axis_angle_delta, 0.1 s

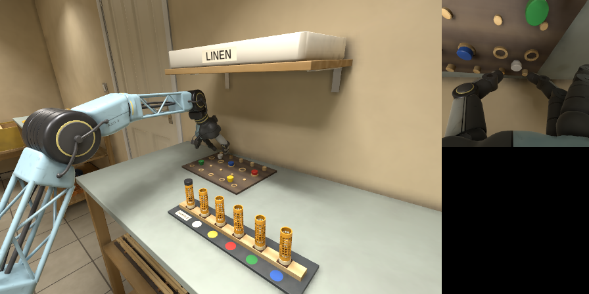R 845 368 60, 48 15 -87, -26 97 2, 49, tips 0 -37 176, 30 123 159, 0 35 178, -30 123 159. Camera 358 -481 416, 48 81 -33, 85 -52 -5

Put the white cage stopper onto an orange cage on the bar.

position: 0.1 0.3 -0.3; rotation: 0.63 -0.78 0.02 0.4; gripper: 4.9; thumb: 0.0 0.0 0.0; index: 0.0 0.2 -0.2; middle: 0.0 0.0 0.0; ring: 0.0 0.3 -0.3
